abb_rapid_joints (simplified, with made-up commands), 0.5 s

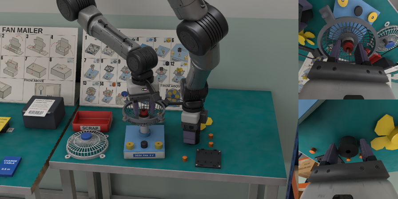R joints 25 25 -92 58 38 -40 -65, 295 -211 27, 0 -1 -100, 81 58 0, 61. L joints 10 -4 -84 69 10 -74 -33, 164 -121 131, 0 1 -100, -91 41 0, 40. Torso joints 730. Base. Camera -536 -1153 873, 50 71 -49, 81 -59 -3
T_ROB_R: MoveAbsJ [24.5,24.9,-92.3,58.5,38.4,-39.7,-64.9], v10, fine, tool0;
T_ROB_R: g_MoveTo 60.8;
T_ROB_L: MoveAbsJ [10.3,-3.9,-83.6,68.8,10.2,-74.4,-33.3], v10, fine, tool0;
T_ROB_L: g_MoveTo 40.4;
Set_torso [730.3];
Set_base [0.0,0.0,0.0];

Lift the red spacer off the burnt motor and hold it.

T_ROB_L: g_MoveTo 0.4;
Set_base [-0.2,0.1,0.0];
